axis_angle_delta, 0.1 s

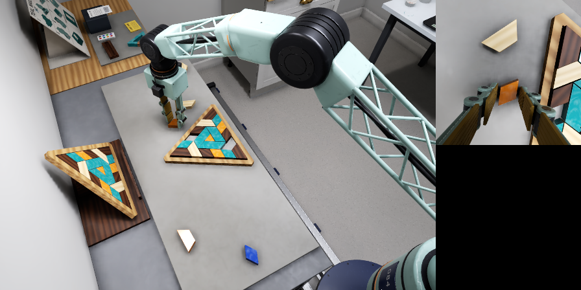R 985 -316 48, -1 0 -100, -97 26 1, 44. Base. Camera 582 345 926, 19 -55 -81, -95 -31 -1

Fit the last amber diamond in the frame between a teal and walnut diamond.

position: 0.0 0.0 0.0; rotation: -0.37 -0.93 0.07 0.1; gripper: 2.2
